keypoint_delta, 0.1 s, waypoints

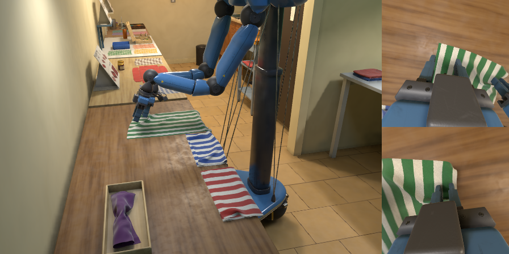R -286 722 1742, -34 94 -7, -20 0 98, 20. L -292 633 1492, -40 91 -8, -20 0 98, 48. Base. Camera 1540, -1 42 91, 100 2 0

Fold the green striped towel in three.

R481501500501501501501501501 L501500500499499500499500500 B500500500
